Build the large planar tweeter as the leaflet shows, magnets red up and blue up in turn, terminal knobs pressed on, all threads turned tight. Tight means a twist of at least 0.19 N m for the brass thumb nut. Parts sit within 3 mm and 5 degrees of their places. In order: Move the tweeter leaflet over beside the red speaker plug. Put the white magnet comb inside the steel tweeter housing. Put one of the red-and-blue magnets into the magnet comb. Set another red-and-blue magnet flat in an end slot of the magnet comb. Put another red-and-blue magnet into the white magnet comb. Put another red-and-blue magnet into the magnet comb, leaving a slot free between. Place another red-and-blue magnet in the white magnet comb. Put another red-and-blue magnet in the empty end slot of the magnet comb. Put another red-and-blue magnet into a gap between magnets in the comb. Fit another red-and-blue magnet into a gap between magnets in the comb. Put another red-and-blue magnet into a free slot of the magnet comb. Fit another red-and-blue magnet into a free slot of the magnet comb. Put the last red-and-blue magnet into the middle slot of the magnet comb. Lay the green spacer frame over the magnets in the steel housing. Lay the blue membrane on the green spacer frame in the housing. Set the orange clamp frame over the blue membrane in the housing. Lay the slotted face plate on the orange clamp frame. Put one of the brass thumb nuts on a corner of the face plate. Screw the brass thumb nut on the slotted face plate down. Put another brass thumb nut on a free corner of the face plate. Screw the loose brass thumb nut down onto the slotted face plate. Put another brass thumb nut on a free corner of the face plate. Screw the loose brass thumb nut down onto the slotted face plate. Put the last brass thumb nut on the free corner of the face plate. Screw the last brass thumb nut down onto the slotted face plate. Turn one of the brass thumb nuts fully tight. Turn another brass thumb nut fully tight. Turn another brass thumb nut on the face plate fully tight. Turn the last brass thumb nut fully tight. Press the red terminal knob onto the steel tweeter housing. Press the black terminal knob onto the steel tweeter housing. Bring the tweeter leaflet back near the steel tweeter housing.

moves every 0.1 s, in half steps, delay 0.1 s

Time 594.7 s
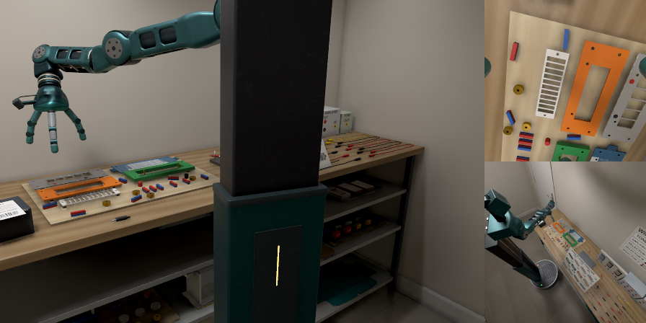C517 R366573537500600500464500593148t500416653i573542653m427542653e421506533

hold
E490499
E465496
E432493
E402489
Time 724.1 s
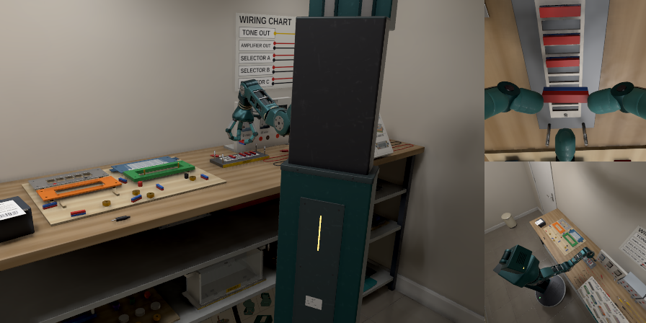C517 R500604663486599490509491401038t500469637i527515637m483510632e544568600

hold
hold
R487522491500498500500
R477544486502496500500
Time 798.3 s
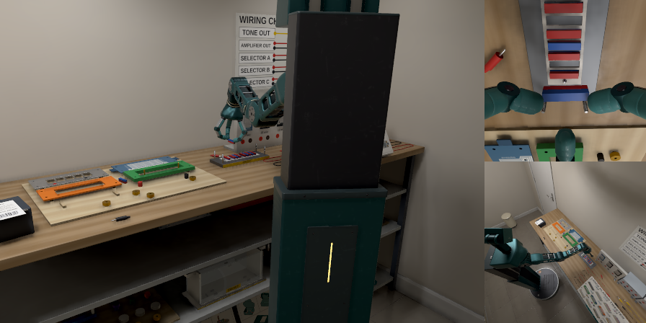C517 R489606655486598489512491401038t500470636i527515637m482510632e521560582

R500546500
R500524500
Rt500507497i491494495
R500500500
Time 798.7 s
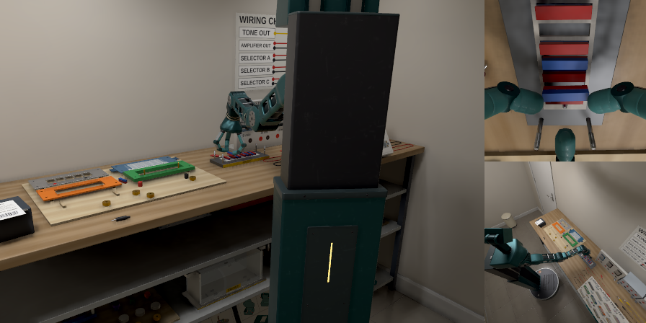C517 R488614654486598490512491401038t500470636i527515637m482510632e521562581

hold
R500500500
R496502496502500496500
R490506494502502492500
R492508496
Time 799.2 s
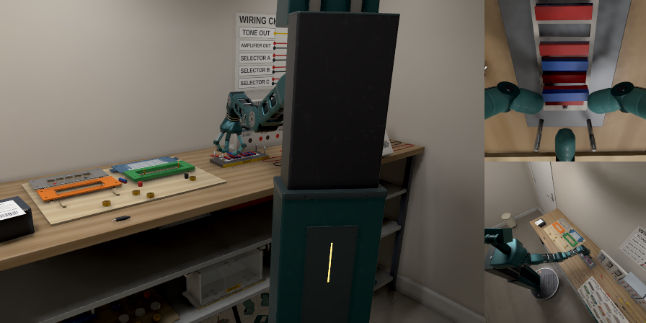C517 R488615654488599491512492401038t500470637i527515637m482510632e520562580

R496510498
R500514500
R500514500
hold
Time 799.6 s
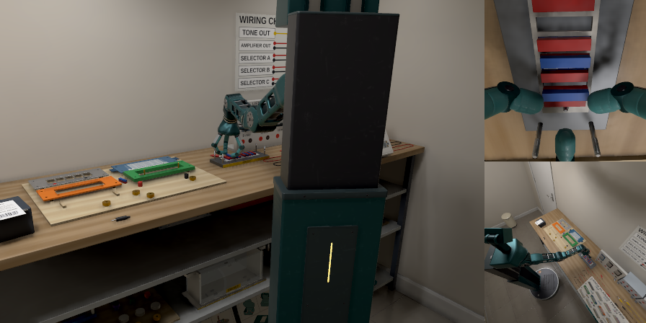C517 R487618654490599491511492401038t500470637i527515637m482510632e520562580

hold
hold
R502502500
R502504500t500505498i493495496
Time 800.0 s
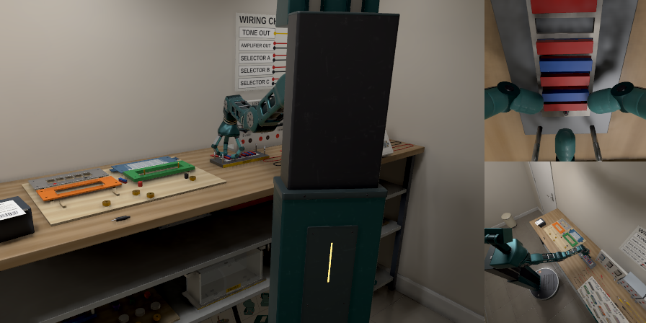C517 R487618654490599491511492401038t500470637i527515637m482510632e520562580

R500504500t500502499i497498499
Rt500500501i501500500
Rt500498502i501501500m499501500
Rt500498502i502501500m498501500
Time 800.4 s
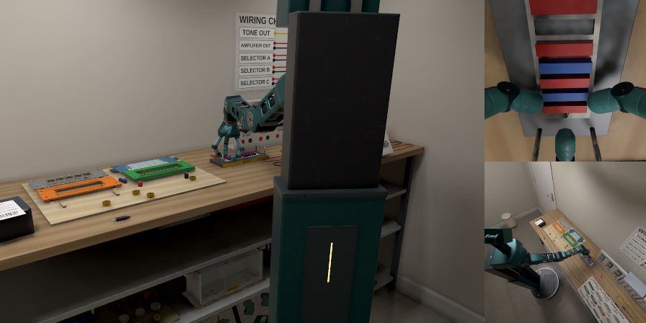C517 R487619654490599491511492401039t500469638i527516637m482510632e520562580

Rt500498502i503502502m493504501
Rt500498501m491505505
Rm491505506
hold
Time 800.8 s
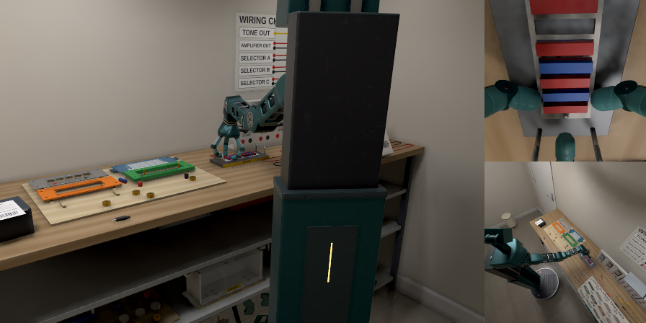C517 R487619654490599491511492401049t500466639i530517639m474515636e520562580

hold
R500498500m498501501
R500492500
R502486500
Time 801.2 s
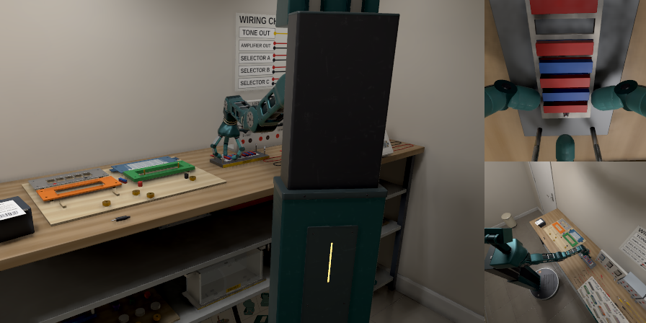C517 R487618654490599491511492401052t500466639i530517639m471517639e520562580

R500488500
hold
hold
hold
R500468498500508498500
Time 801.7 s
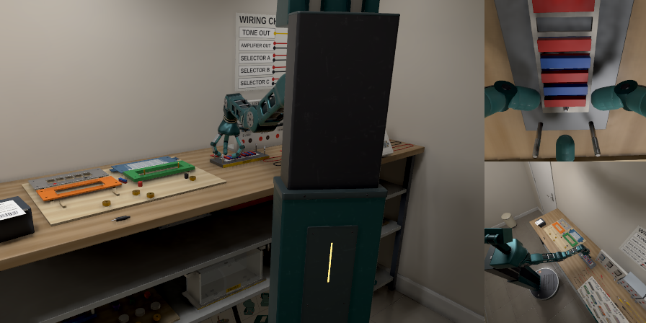C517 R487617654490599491511492401052t500466639i530517639m470517639e520562580

R498440496498520496500
R490442492498552492500
R486458488498582488500
R480474490504596490500
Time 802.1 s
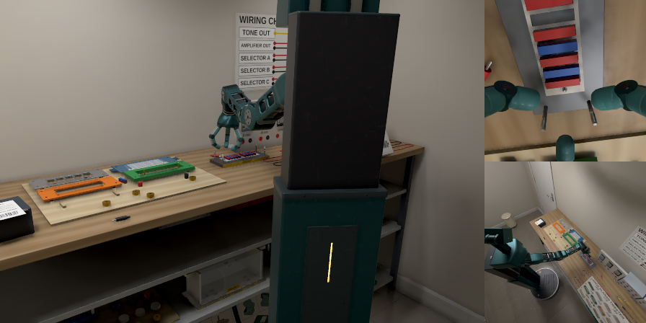C517 R486606652491599492483491402052t500466639i530517639m470517639e514558581

R476486494510600494500
R480494494516598500500
R486494492520596506500
R490494492520596514500
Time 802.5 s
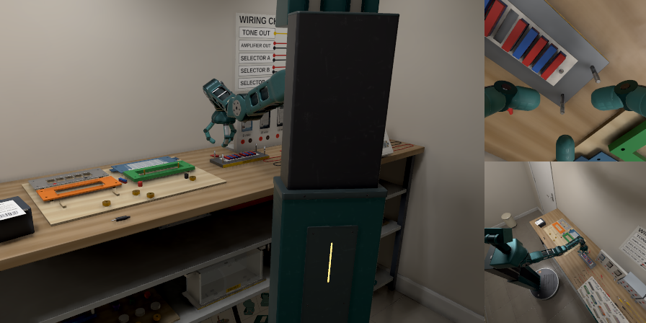C517 R482604651492599507421498439052t500466639i530517639m470517639e506552580

R490492494518596522500
R486494500517594530500
R480496506517590536500
R472494511515588542500
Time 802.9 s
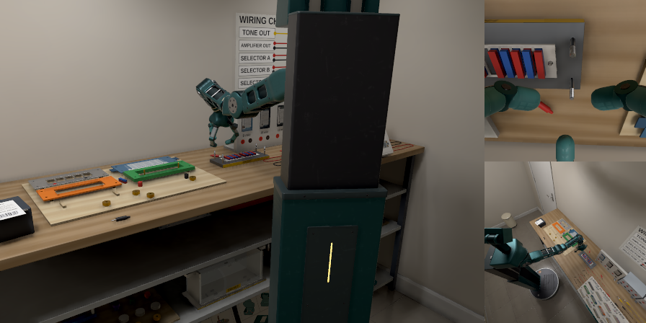C517 R478602651487595529401485505052t500466639i530517639m470517639e504550580

R466490513513586546500
R464490511507586548500
R466492505501588548500
R470496495491588544500
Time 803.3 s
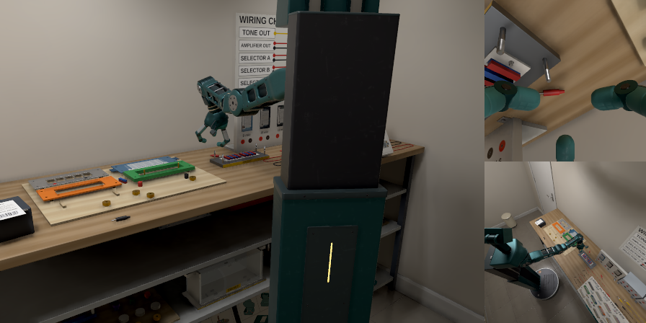C517 R471600654481586547435453559052t500466639i530517639m470517639e505548581

R476500484483588540500
R481502474477590534500
R487506466471592531500
R491508464470592525500
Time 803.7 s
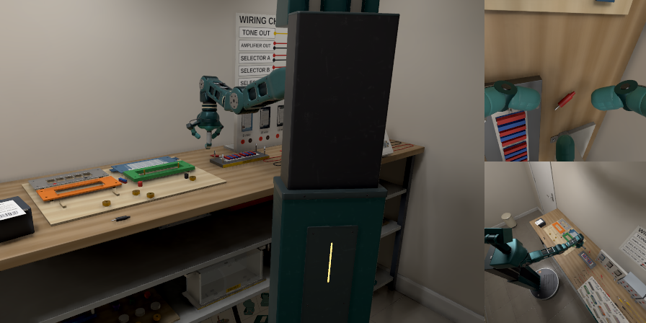C517 R466600649490588546501454589052t500466639i530517639m470517639e506547582

R495510468470594519500
R493512474474596515500
R494512480480596510500
R494508480488598504500
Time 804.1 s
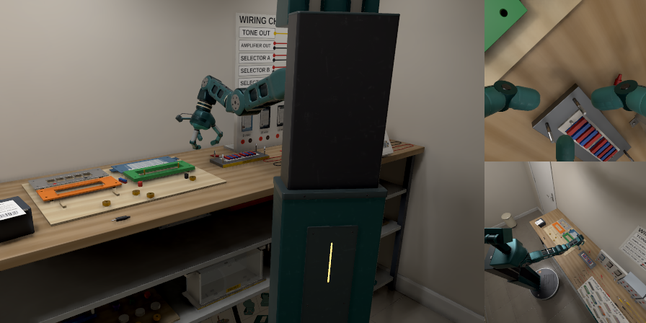C517 R465603643505596529566475571052t500466639i530517639m470517639e507550581

R494504478494600500500
R499504464502598498500
R505504452508598496500
R503504456516598498500
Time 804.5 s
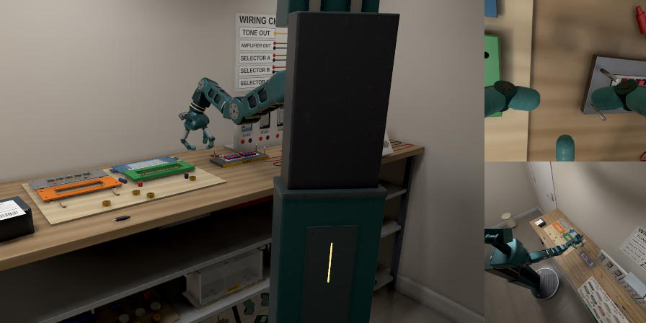C517 R464604636522596516597477508052t500466639i530517639m470517639e505561573

R495502470522592500500
R492502482522572502500
R492502490518552502500
R494500496512528502500
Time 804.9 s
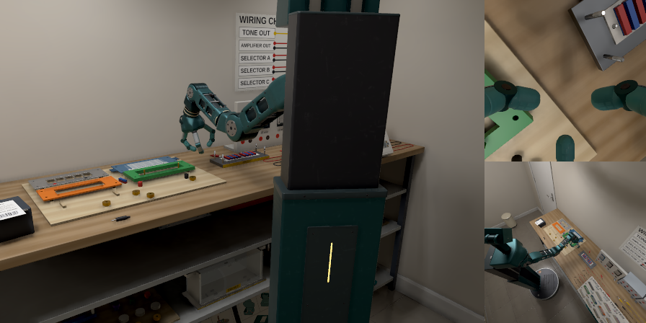C517 R464604630530594514583481447052t500466639i530517639m470517639e502567565

R498500498
hold
hold
B501500501
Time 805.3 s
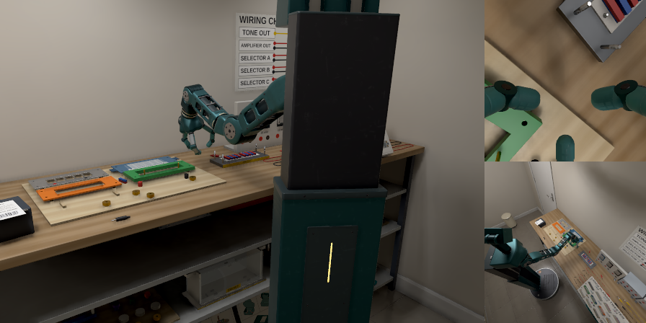C517 R463604630531594515579483440052t500466639i530517639m470517639e501568564

B506500510
B516500526
R498502502 B527501543
R496504504 B535502553
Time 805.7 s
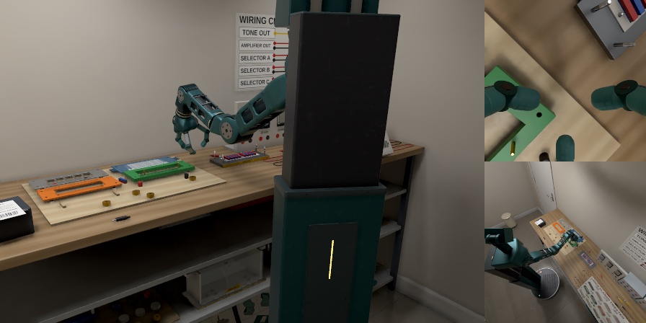C517 R452604628529594517583484447052t500466639i530517639m470517639e495568567

B538502556
B536501552
B529501545
B519500532
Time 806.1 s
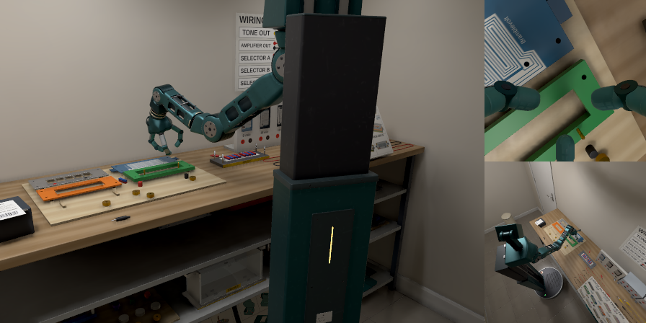C517 R431605628527594521590483460052t500466639i530517639m470517639e484568571

B508500515
R505496497500500500500 B501500513
R504498499 B499500528
B499500547
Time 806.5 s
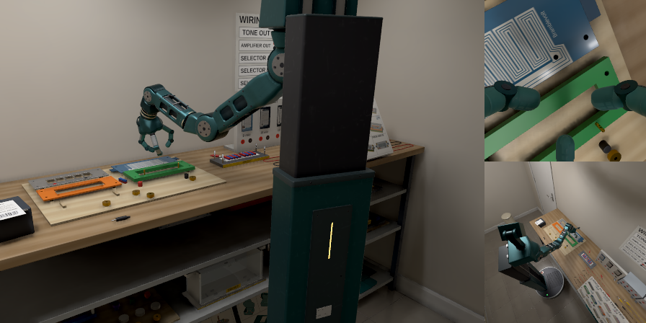C517 R422604622526594523593483466052t500466639i530517639m470517639e477568571

R496502499 B500500559
R495502496 B500500564
B500500561
B500500552
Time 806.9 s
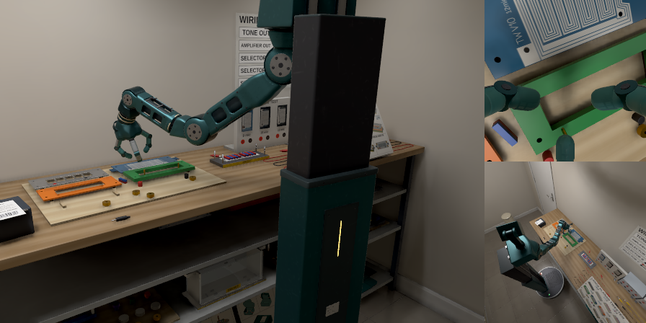C517 R404604598521594527597483484052t500466639i530517639m470517639e468568557

R504498502 B500500537
B500500519
R501500505
R501500505
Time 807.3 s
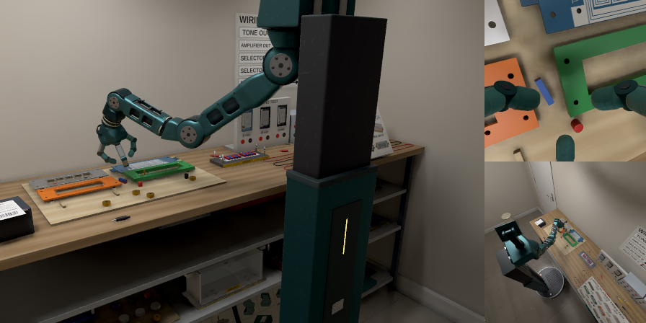C517 R399604588519594529598483491052t500466639i530517639m470517639e466568552

hold
hold
hold
hold
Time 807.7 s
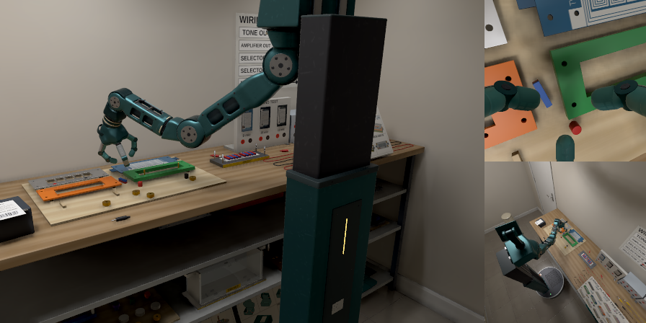C517 R400604589519594528598483490052t500466639i530517639m470517639e466568552

hold
R503508506500516500500
R507518508500530500500
R503532506500524500500
R501540503500512500500
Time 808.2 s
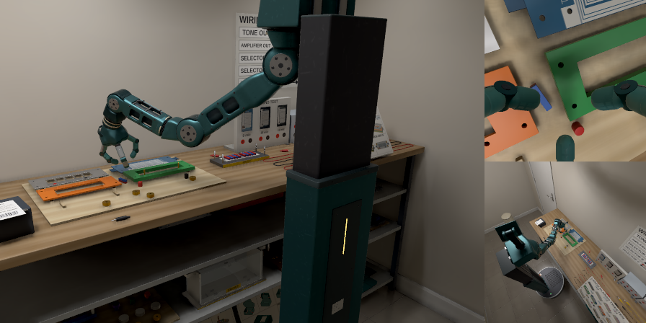C517 R401607590523594525596483477052t500466639i530517639m470517639e465567553

R502526501
hold
hold
hold
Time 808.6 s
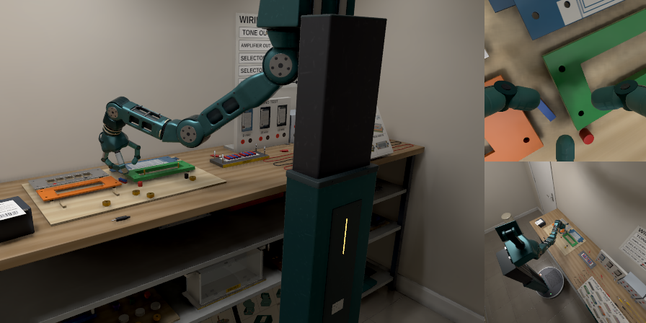C517 R401611590524594525595483474052t500466639i530517639m470517639e466568553

hold
Re497510501
R500498500e496518500
Re495522501
Re492524502
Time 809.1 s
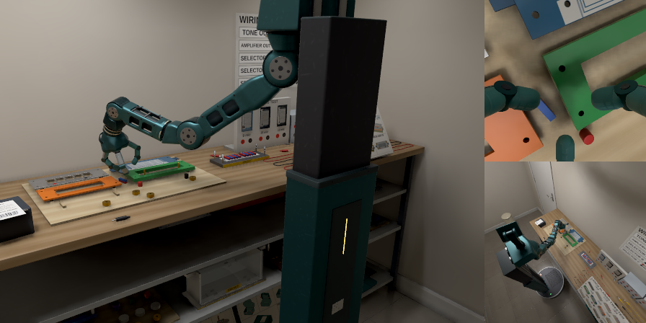C517 R401611590523594525595483474052t500466639i530517639m470517639e465571553

Re492526502
Re492524502
Re492524502
R500502500e492522502
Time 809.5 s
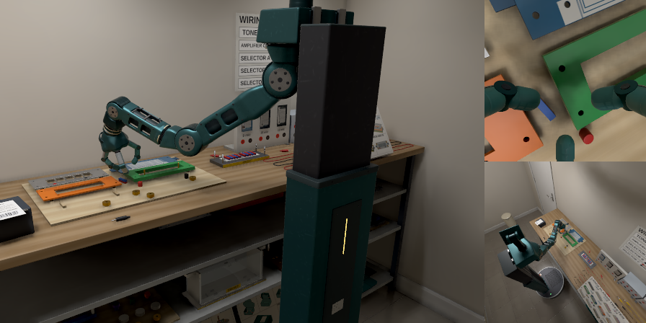C517 R401611590523594525595483474052t500466639i530517639m470517639e463577553

Re492518502
Re495512501
hold
hold
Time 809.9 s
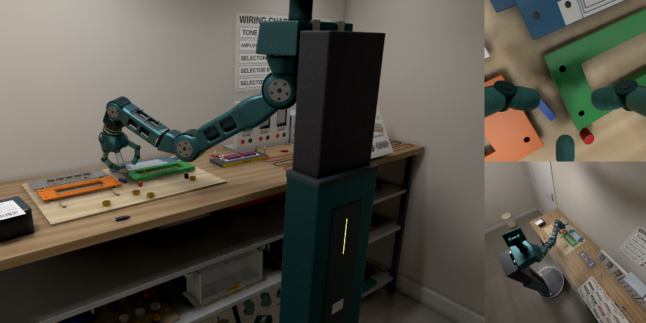C517 R401611590524594525595483474052t500466639i530517639m470517639e462579554

hold
hold
R501520498
R501538498
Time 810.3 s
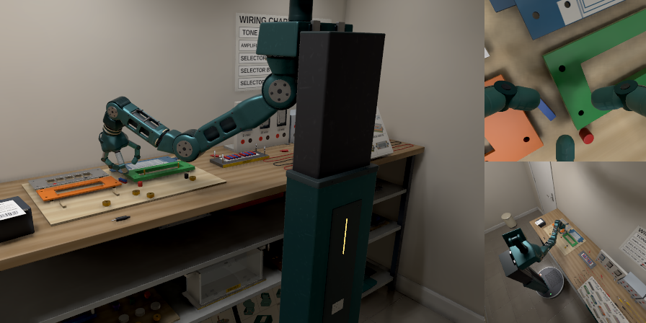C517 R400612590523594525595483474052t500466639i530517639m470517639e463580553

R501540498
R500530500
R500518500
hold
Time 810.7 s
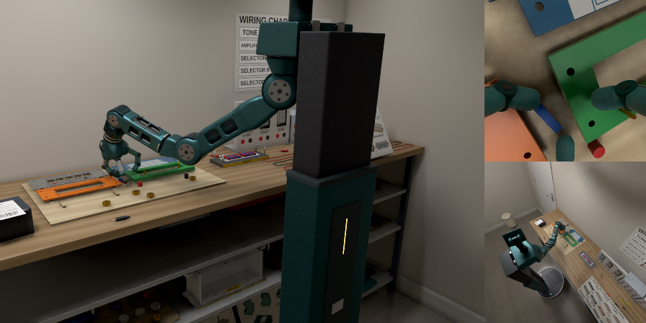C517 R401619590524594525595483474052t500466639i530517639m470517639e464582553

Rt500499500
Rt500503498i497498498m503498498
Rt500508498i492496498m508496498
Rt500501500i499499500m501499500
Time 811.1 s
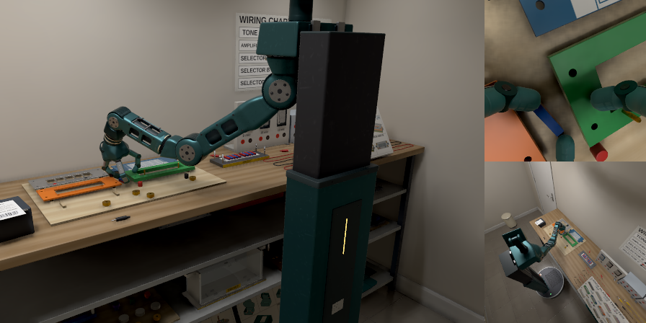C517 R401620590523594525595483474045t500469638i527516638m473515637e464582553

Rt500501499i497498498m503498498
Rt500504496i495497496m506496495
Rt500506496i492495495m508495494
Ri494497496
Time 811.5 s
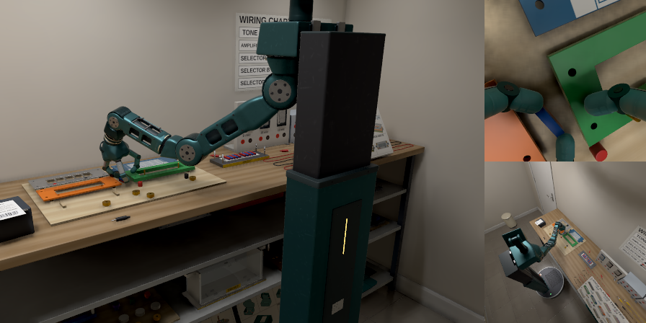C517 R401619590523594525595483474041t500469636i521512634m473515637e464582553

Rt500507497i496498498m510494495
hold
hold
E493500
E474500
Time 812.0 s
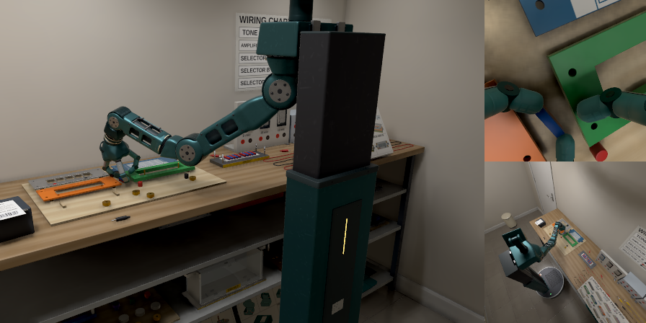C517 R401619590523594525595483474038t500469637i518510632m473515637e464582553

E445501
E413502
E384503
E362504
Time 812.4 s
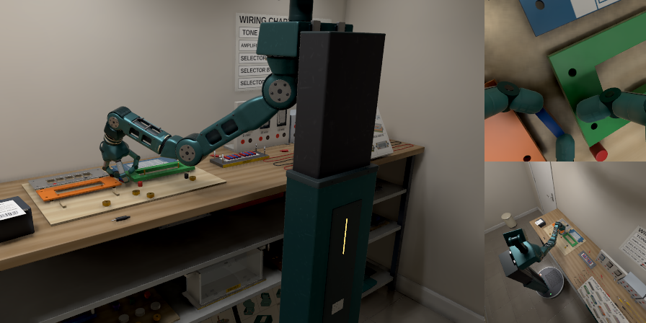C517 R401619590523594525595483474038t500469637i518510632m473515637e464582553

E348504
E345504
E351503
E367503
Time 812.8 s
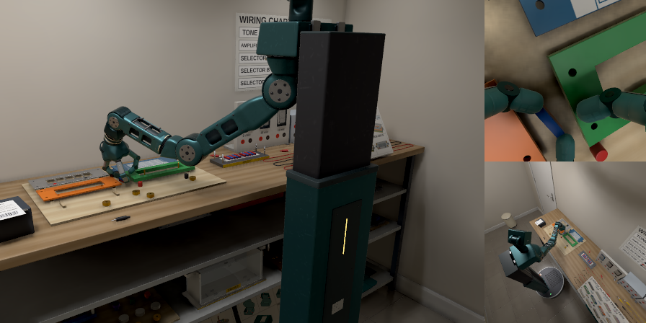C517 R401619590523594525595483474038t500469637i518510632m473515637e464582553

E391503
E423502
hold
hold
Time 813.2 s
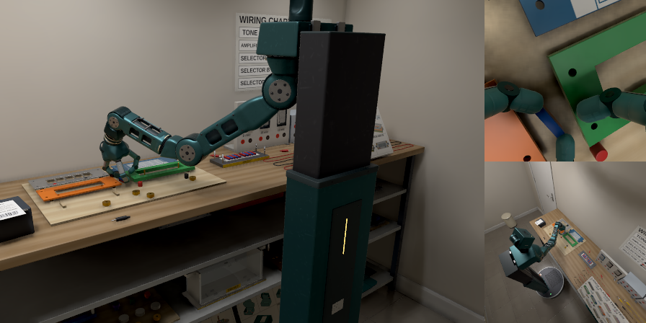C517 R401619590523594525595483474038t500469637i518510632m473515637e464582553

hold
hold
hold
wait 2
R500474500
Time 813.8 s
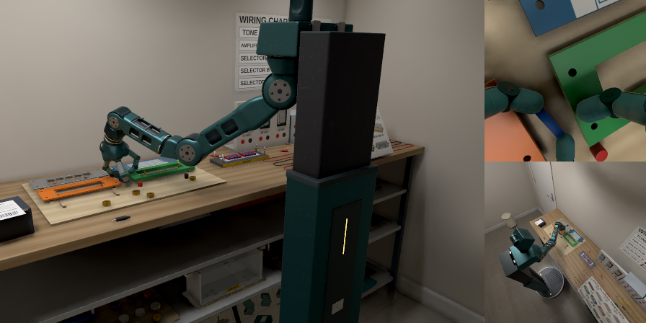C517 R401619590523594525595483474038t500469637i518510632m473515637e464582553

R505446504
R523426519
R547422537500502500500
R568438552500506500500
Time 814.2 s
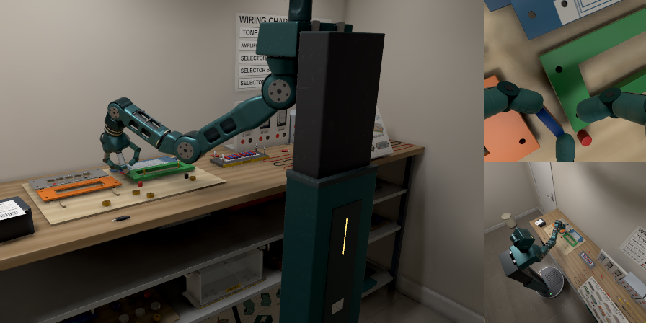C517 R403610591523594525595483474038t500469637i518510632m473515637e463580554

R585462564500508497500
R592482567500506497500
R593492570500506500500
R591498572500506500500
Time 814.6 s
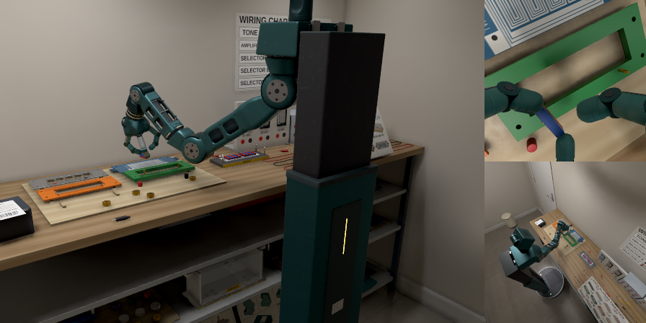C517 R422600606524594524594484470038t500469637i518510632m473515637e472586565

R587500576500508497500
R581500581500508497500
R575500584500506500500
R577500586500506500500
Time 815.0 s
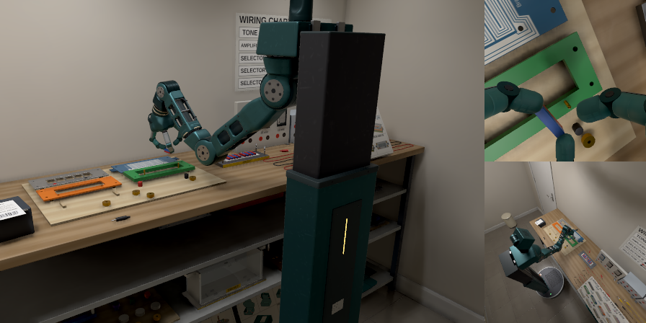C517 R441600623525594522592483465038t500469637i518510632m473515637e481588575

R581500581500506497500
R586498578501506498500
R590498573500506500500
R592500567500506500500
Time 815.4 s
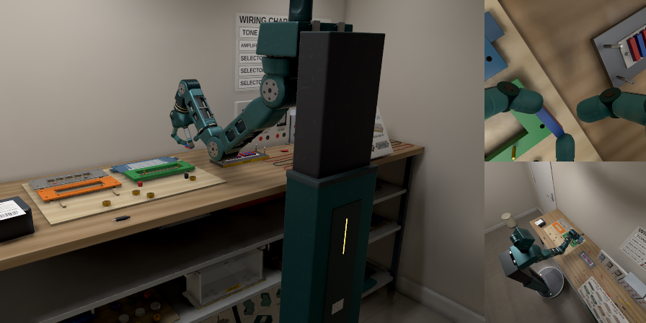C517 R459600640527594521591483461038t500469637i518510632m473515637e491588585

R595500561501506498500
R600500555501506498500
R602500552500506500500
R603506548500506500500
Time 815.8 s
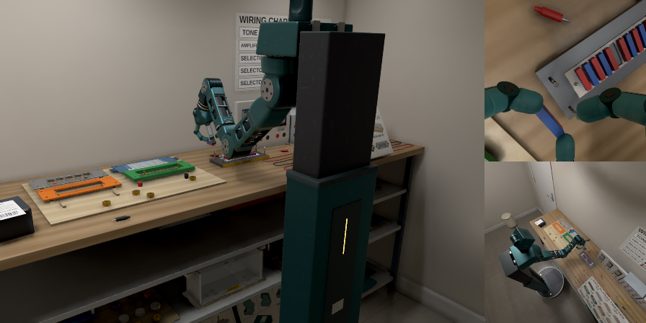C517 R478600652528594520589482458038t500469637i518510632m473515637e500588590

R602516547500506500500
R592534546500506500500
R576550546501504498500
R548554533501502498500
